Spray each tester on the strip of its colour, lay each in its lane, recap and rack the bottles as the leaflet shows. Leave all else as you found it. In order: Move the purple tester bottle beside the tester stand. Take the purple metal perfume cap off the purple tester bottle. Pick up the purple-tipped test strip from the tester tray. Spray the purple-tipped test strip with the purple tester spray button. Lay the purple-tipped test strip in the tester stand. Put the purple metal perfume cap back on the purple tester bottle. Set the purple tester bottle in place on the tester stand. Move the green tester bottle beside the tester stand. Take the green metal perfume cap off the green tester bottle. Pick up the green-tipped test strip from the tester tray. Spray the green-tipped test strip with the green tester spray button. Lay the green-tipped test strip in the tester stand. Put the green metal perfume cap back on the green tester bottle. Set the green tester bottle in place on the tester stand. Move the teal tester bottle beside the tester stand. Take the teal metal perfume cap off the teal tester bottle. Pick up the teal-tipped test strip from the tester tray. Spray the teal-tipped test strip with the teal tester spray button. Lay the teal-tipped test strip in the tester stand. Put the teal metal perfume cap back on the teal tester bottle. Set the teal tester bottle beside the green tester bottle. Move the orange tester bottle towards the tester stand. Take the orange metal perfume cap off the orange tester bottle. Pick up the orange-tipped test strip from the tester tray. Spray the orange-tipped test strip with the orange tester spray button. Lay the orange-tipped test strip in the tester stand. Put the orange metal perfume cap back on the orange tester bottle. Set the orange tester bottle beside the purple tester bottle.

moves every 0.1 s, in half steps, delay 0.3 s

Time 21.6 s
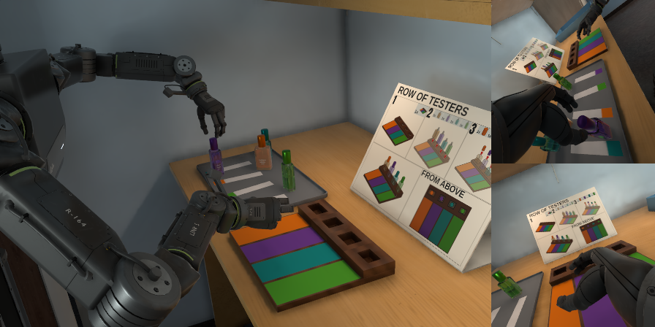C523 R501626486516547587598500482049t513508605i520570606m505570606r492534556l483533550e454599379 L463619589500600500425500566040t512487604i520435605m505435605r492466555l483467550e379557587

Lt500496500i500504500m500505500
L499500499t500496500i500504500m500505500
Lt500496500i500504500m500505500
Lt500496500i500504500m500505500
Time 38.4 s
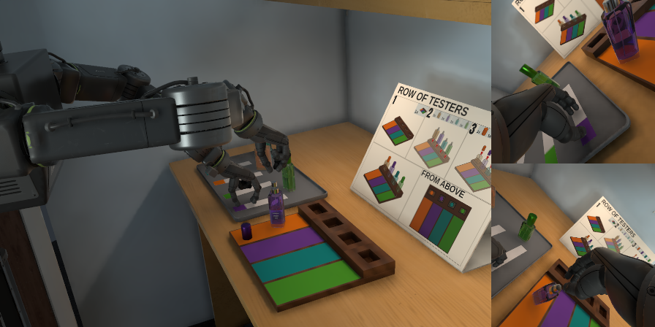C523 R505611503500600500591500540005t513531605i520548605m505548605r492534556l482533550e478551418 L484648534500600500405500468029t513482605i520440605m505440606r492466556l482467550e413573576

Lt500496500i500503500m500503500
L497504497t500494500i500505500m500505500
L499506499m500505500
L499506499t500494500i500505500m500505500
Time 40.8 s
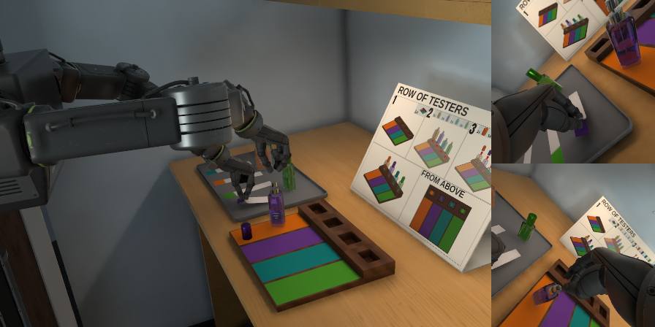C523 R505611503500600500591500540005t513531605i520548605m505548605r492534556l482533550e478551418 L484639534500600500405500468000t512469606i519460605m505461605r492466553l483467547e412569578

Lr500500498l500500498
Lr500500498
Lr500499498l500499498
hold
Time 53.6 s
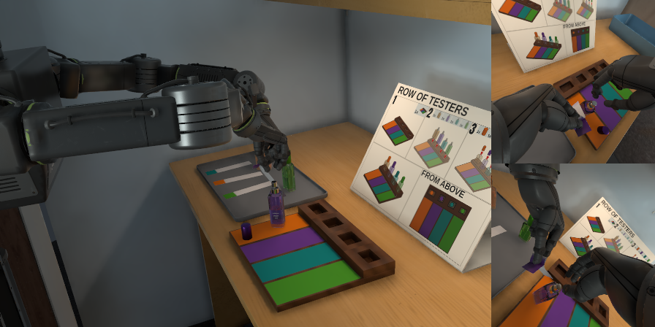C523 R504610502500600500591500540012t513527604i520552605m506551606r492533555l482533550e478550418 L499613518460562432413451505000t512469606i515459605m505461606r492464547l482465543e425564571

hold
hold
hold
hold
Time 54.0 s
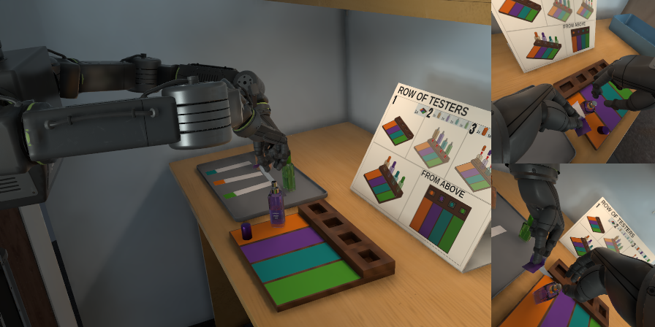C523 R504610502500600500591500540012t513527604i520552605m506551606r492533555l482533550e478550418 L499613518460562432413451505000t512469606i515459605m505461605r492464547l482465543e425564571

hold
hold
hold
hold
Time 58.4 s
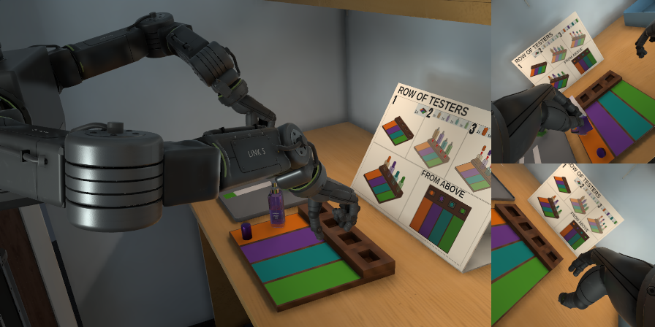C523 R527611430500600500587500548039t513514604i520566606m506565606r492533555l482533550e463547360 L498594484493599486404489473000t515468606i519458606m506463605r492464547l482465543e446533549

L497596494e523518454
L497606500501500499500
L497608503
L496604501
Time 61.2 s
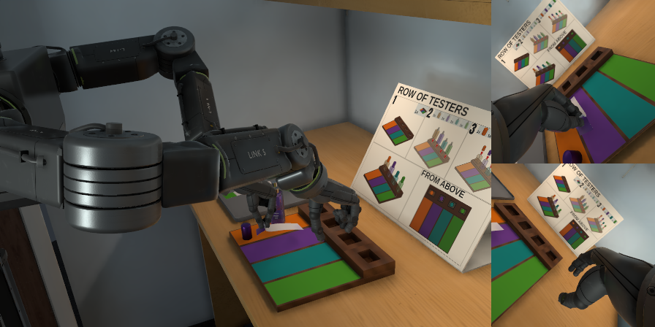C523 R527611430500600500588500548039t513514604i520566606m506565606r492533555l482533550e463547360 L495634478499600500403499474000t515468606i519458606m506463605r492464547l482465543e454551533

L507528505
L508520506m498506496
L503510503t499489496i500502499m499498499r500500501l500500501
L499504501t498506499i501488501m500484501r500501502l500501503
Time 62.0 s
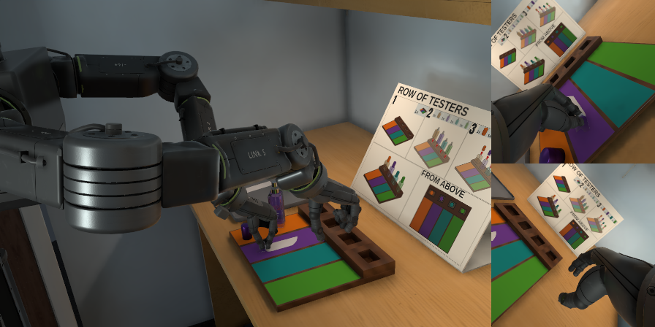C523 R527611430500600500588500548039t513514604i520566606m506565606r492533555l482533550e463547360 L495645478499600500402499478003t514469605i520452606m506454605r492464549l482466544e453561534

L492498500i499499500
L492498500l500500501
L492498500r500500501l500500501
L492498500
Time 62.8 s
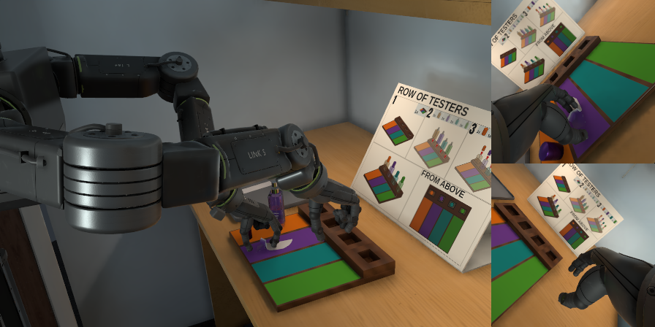C523 R527611430500600500588500548039t513514604i520566606m506565606r492533555l482533550e463547360 L493645477499600500402499478039t513487605i520435605m505435605r492466555l482467549e453561535

L497444500
L499440501e501460510
L499450501e501462507
L499464501
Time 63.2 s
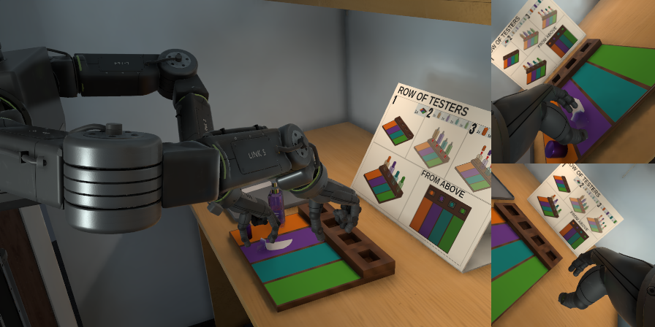C523 R527611430500600500588500548039t513514604i520566606m506565606r492533555l482533550e463547360 L492639477500600500402500478039t513487605i520435605m505435605r492466555l482467550e453558536

L499480501
hold
hold
hold
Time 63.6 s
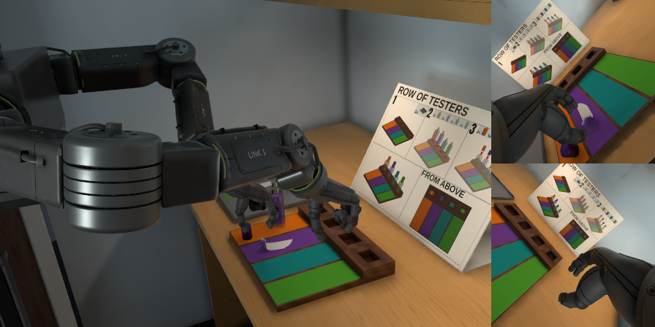C523 R527611430500600500588500548039t513514604i520566606m506565606r492533555l482533550e463547360 L493632477500600500402500478039t513487605i520435605m505435605r492466555l482467550e453552537

R490500509500496500500 L496486501
R484504521500488500500 L496468501
R470510541500478500500e505502506 L497436500e500440500
R459514559499470499500 L498412504e499404493
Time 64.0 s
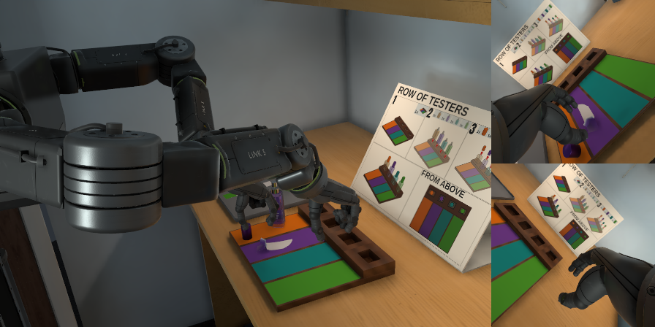C523 R527611430500600500587500548039t513514604i520566606m506565606r492533555l482533550e463547360 L493631477499600500402499478039t513487605i520435605m505435605r492466555l482467550e453552538

R444520578499466499500 L500400511e492388497
R435522595500462500500 L505404523e481404515
R429526603500462500500 L509428546
R426526606500462500500 L517456569500498500500
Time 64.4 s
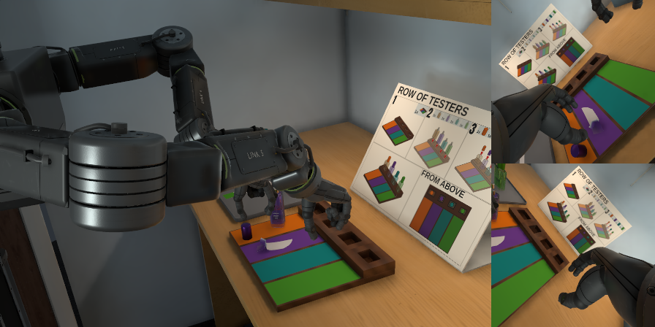C523 R522613437500600500581500559039t513514604i520566606m506565606r492533555l482533550e465547363 L493620477500600500402500478039t513487605i520435605m505435605r492466555l482467550e452539538

R426528606500462500500 L525480594
R426526606501462501500 L529492612
R426526606501460501500 L533496622
R426526606501460501500e529518579 L535498626500498500500
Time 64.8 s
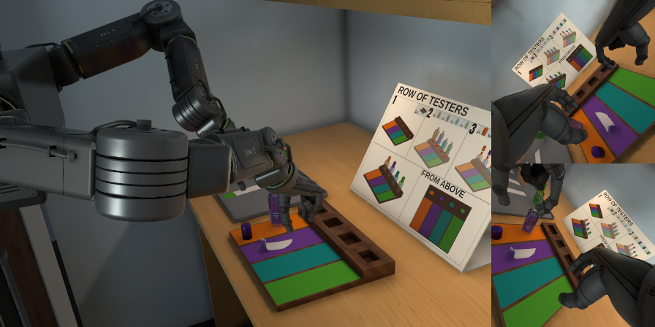C523 R510618454501600500565500576039t513514604i520566606m506565606r492533555l482533550e470550371 L495609485500600500403500478039t513487605i520435605m505435605r492466555l482467550e447531546

R425526605500460500500e528514586 L535498626
R428526602501462499500e523514587 L533500624
R437526591501462499500 L533498624
R445526576503464500500 L533498624501498499500e456524549
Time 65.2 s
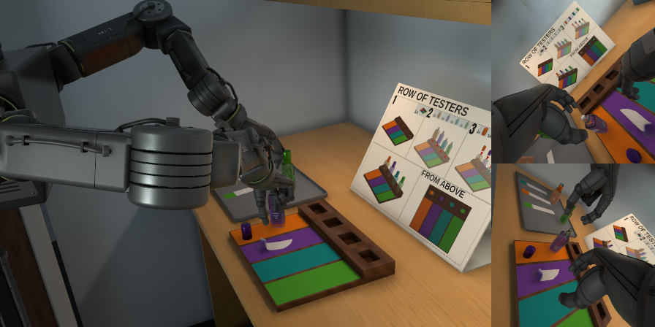C523 R498623473500600500546500589039t513514604i520566606m506565606r492533555l482533550e475554384 L501608505500600500403500477039t513487605i520435605m505435605r492466555l482467550e438532559

R460530554501472501500 L533498624e457530545
R473532536501482501500 L533498622
R485524516500490500500 L534498616500498500500
L530498606
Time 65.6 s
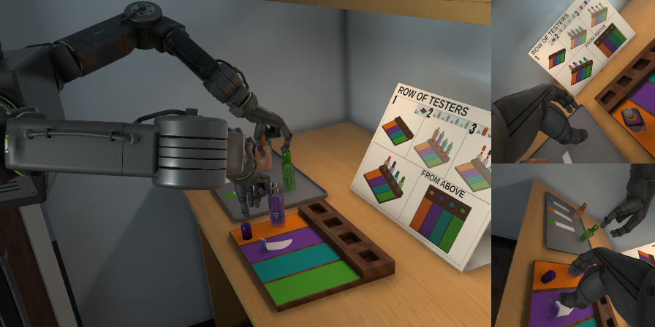C523 R488627488500600500525500597039t513514604i520566606m506565606r492533555l482533550e477556397 L507609527500600500403500476039t513487605i520435605m505435605r492466555l482467550e430535568

R496504498 L524506584
L516514561501498499500
L508520536
L504518516
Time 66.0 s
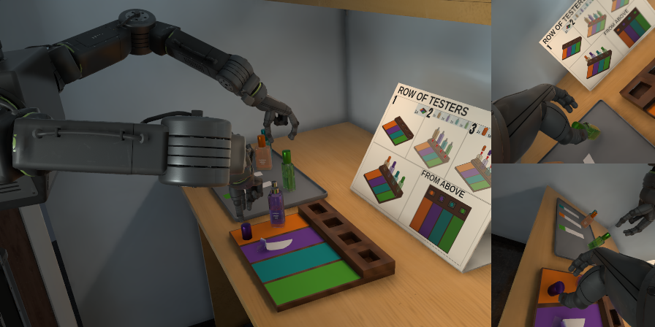C523 R486631491500600500519500598039t513514604i520566606m506565606r492533555l482533550e478558400 L513609547499600499403499476039t513487605i520435605m505435605r492466555l482467550e426538572

L500512503
L499506499
hold
hold
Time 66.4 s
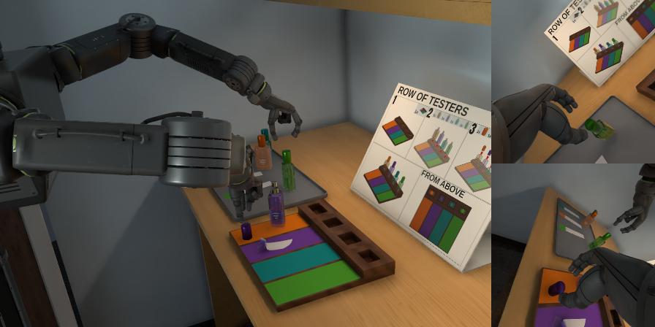C523 R485631491500600500519500598039t513514604i520566606m506565606r492533555l482533550e478558400 L515612553499600500403499475039t513487605i520435605m505435605r492466555l482467550e426540572

hold
hold
hold
hold
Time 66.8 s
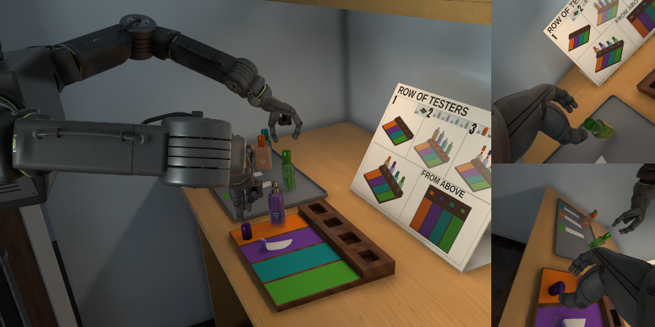C523 R485631491500600500519500598039t513514604i520566606m506565606r492533555l482533550e478558400 L515613553500600500403500475039t513487605i520435605m505435605r492466555l482467550e426540572

hold
R499498496 L497496494
hold
hold
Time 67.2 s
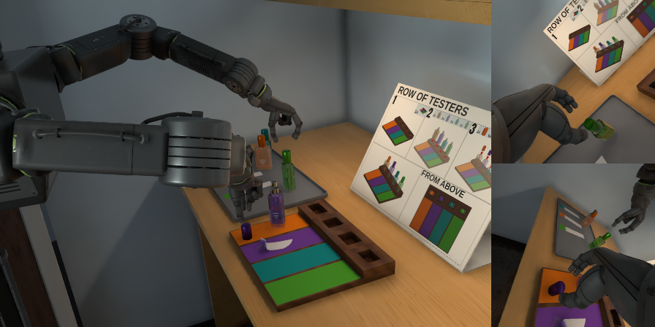C523 R486631491500600500519500598039t513514604i520566606m506565606r492533555l482533550e478558400 L515613553500600500403500475039t513487605i520435605m505435605r492466555l482467550e426540572

R497500497
R497500497
hold
hold
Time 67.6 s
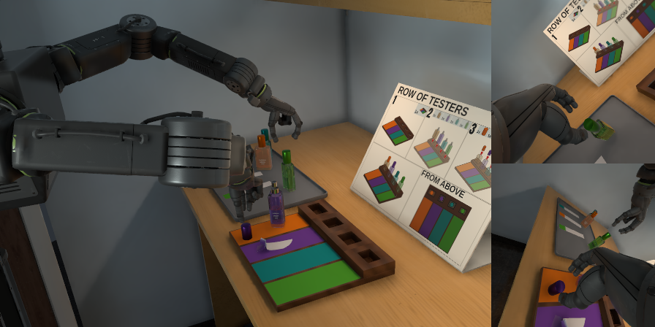C523 R486631491500600500519500598039t513514604i520566606m506565606r492533555l482533550e478558399 L515613553500600500403500475039t513487605i520435605m505435605r492466555l482467550e426540572

R497508497
R497518497
R499536499
R499548499
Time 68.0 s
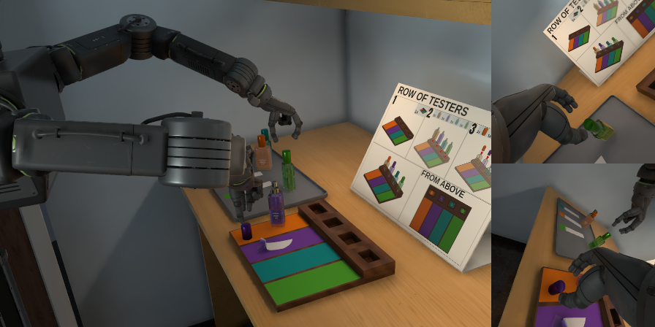C523 R486631491500600500519500598039t513514604i520566606m506565606r492533555l482533550e478558399 L515613553500600500403500475039t513487605i520435605m505435605r492466555l482467550e426540572

R497546500
R499536499t500503500i500497500m500497500
R497522497t500505500i500495500m500494500
Rt500505500i500495500
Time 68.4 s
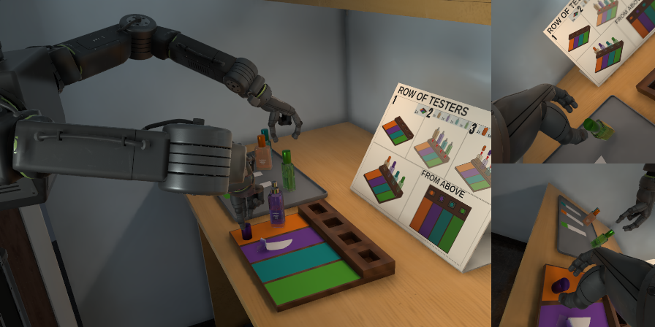C523 R486638491500600500519500598039t513514604i520566606m506565606r492533555l482533550e477563401 L515613553500600500403500475039t513487605i520435605m505435605r492466555l482467550e426540572

R497504497t500504500i500494500m500494500
R499500499t500504500i500494500m500494500
Ri500494500m500494500
Rt500504500i500494500m500494500
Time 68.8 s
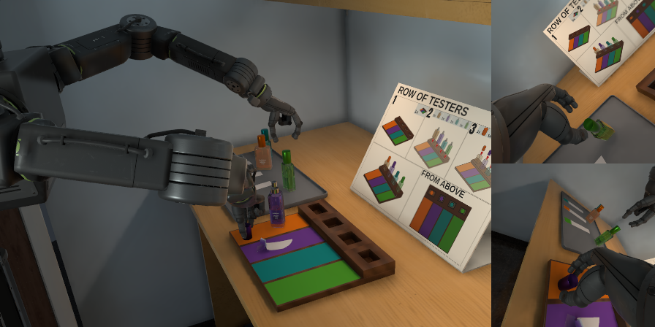C523 R486642491500600500519500598029t513518604i520561606m506560606r492533555l482533550e476565401 L515613553500600500403500475039t513487605i520435605m505435605r492466555l482467550e426540572

Rt500504500i500494500m500494500
Rt500499500i500494500m500499500
Rt500503499i500498499m499497498
R497498497t500510497i499497498m499495497r500501499l500500499
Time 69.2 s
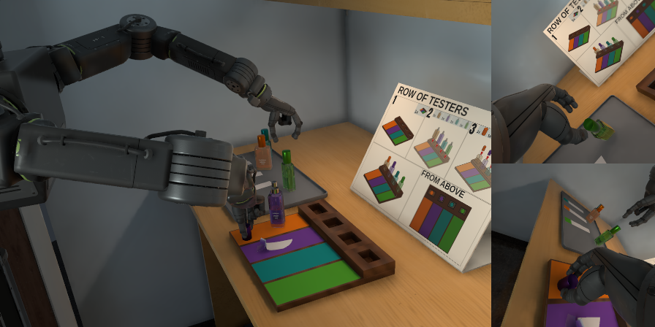C523 R486642491500600500519500598019t513521605i520553606m506553606r492533555l482533550e476565401 L515613553500600500403500475039t513487605i520435605m505435605r492466555l482467550e426540572

R497488497t501516496i499496498m499493497r500500497l501500498
R497474497t501512497m500495498
R499466499r500500498l501501498
R499464499r500500498l501500498
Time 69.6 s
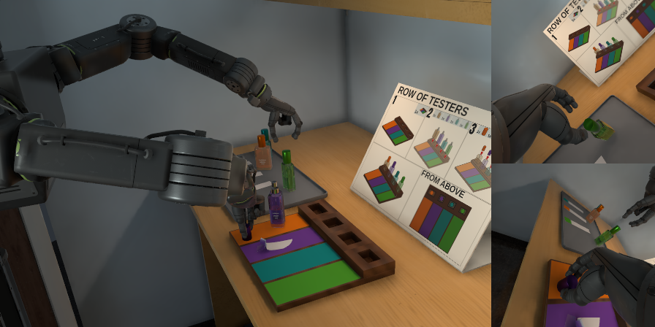C523 R486642491500600500519500598017t513522604i520552605m505551605r492534554l482533550e477565401 L515613553500600500403500475039t513487605i520435605m505435605r492466555l482467550e426540572

R497474497i499494498r500500498l500500498e504476502
Rt501511497r500500498l500500498e503486503
Rm500494498r500500498l500500498
R497498500t501512497r500500498
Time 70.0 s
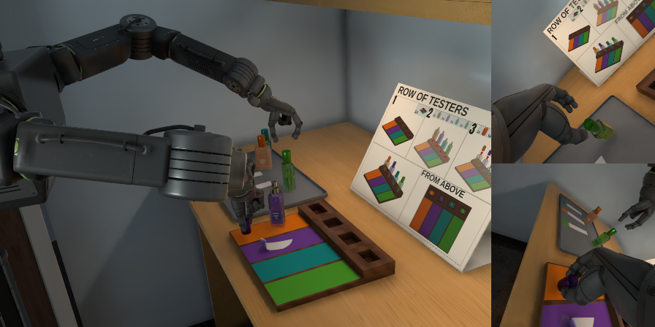C523 R486637491500600500519500598016t513523604i520552605m505551605r492534551l483533547e477561400 L515613553500600500403500475039t513487605i520435605m505435605r492466555l482467550e426540572

Rl500500498
Ri499494498r499501499
Rt501513497l500501499
R497496497r500501499
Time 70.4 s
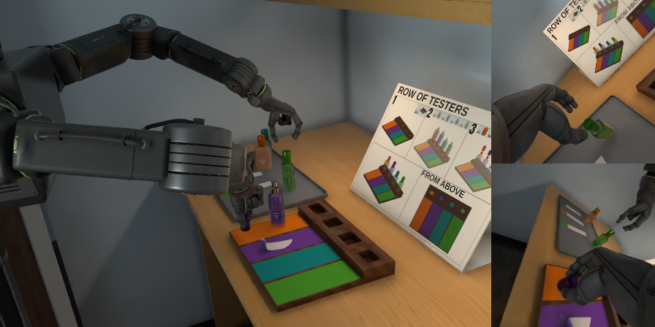C523 R486636491500600500519500598016t513523604i520552605m505551605r492533549l482533545e477560400 L515613553500600500403500475039t513487605i520435605m505435605r492466555l482467550e426540572

R499484499t501514496i499493498m500493497r500501499
R499466499r500501499l500501499
R499434499
R499406499t501514496m499493497r500501499
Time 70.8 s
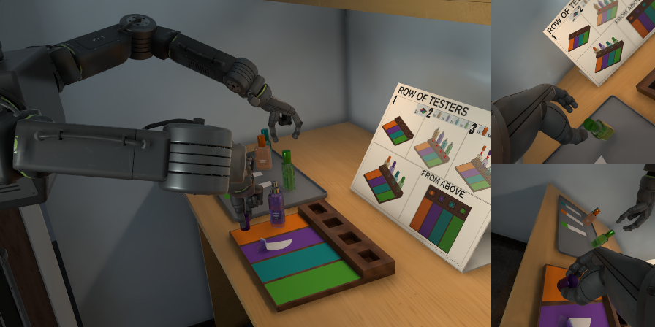C523 R486635491500600500519500598016t513523604i520552605m505551605r492534548l482534544e477560400 L515613553500600500403500475039t513487605i520435605m505435605r492466555l482467550e426540572

R503390500e503432486
R512392508e503434497 Le503500497
R533420521501500499500e502454514
R554450535e503478535
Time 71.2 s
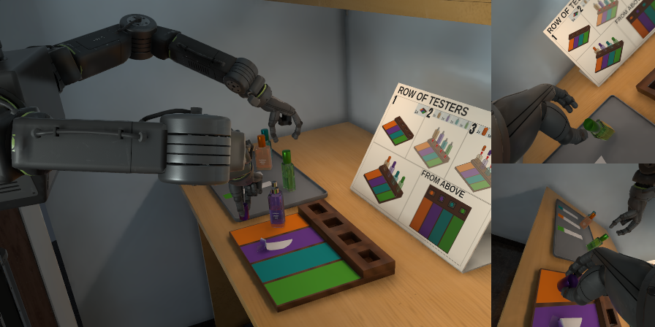C523 R486624491500600500519500598016t513523604i520552605m505551605r492536547l482535543e478552398 L515613553500600500403500475039t513487605i520435605m505435605r492466555l482467550e426540572

R575480545502500496500
R582496550
R569504542
R547504530
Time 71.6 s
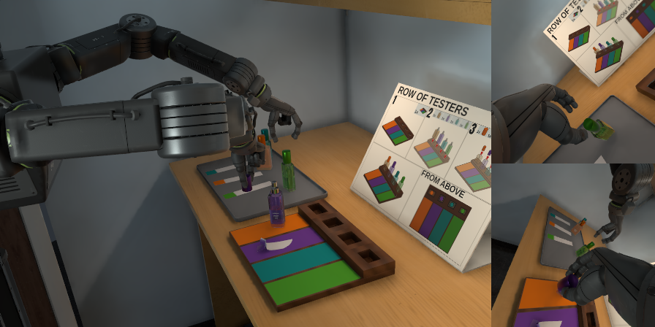C523 R492611495501600501519499598016t513523604i520552605m505551605r492536547l482535543e478546402 L514612553500600500403500475039t513487605i520435605m505435605r492466555l482467550e426540572

R525502515
hold
hold
hold
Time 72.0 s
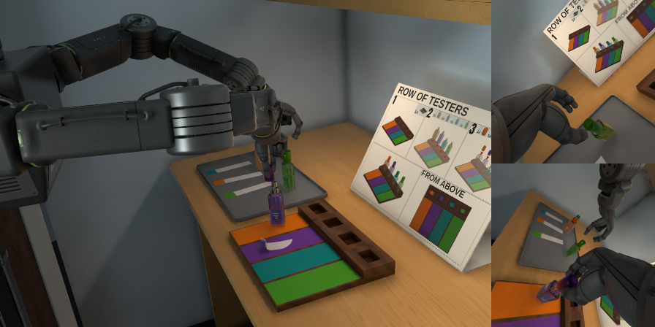C523 R504612502502600501519499598016t513523604i520552605m505551605r492536547l482535543e478550410 L515613553500600500403500475039t513487605i520435605m505435605r492466555l482467550e426540572

R499498499501500499500
hold
hold
hold
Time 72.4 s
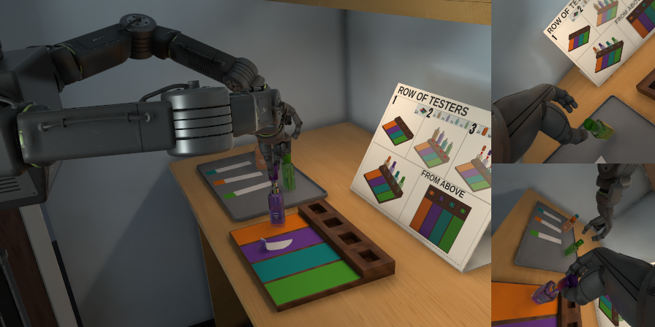C523 R504612503502600501519499598016t513523604i520552605m505551605r492536547l482535543e478550410 L515612553500600500403500475039t513487605i520435605m505435605r492466555l482467550e426540572

hold
R499506499
R500514497500500503500
R500524497
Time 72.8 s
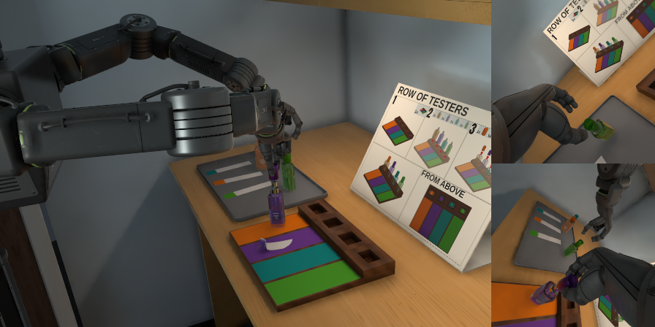C523 R504612503503600501519498598016t513523604i520552605m505551605r492536547l482535543e478550410 L515613553500600500403500475039t513487605i520435605m505435605r492466555l482467550e426540572

R499530499
R499532499
R499530499
R497526497
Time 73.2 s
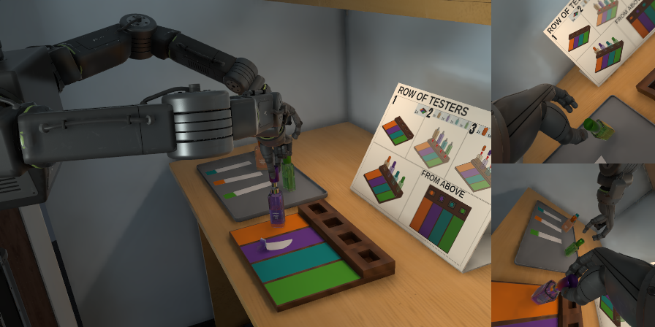C523 R505615503501600501519499598016t513523604i520552605m505551605r492536547l482535543e478553411 L515613553500600500403500475039t513487605i520435605m505435605r492466555l482467550e426540572

R497520497
R497518497
R499508499 L500500497
hold
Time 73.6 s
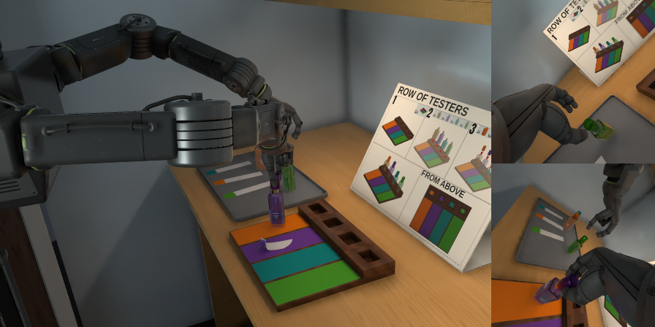C523 R505619503501600501519499598016t512523604i520552605m505551605r492536547l482535543e478556411 L514612553500600500403500475039t513487605i520435605m505435605r492466555l482467550e426540572

Rt503514496i498492497
hold
hold
hold
